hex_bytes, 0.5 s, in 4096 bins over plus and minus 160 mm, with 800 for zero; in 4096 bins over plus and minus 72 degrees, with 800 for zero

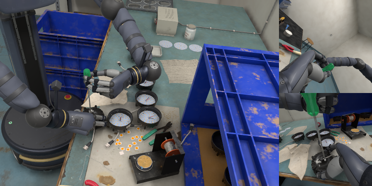R -114 712 637, 15 71 69, 97 1 -22, 77, tips 17 2 125, 24 92 126, 6 94 125, -10 43 56, -22 42 51. L -114 511 622, -100 -3 8, 8 1 100, 14, tips 15 -29 124, 23 -58 125, 7 -58 124, -10 -43 56, -22 -42 51. Camera 743, 6 67 74, 100 -9 0

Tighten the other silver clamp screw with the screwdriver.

7F78047E889A8027665B67F27FB7FE80080080080F80A8038008008008008008007FE8048047F87FF7FCFF3800800800800800800800800800800800800800800800
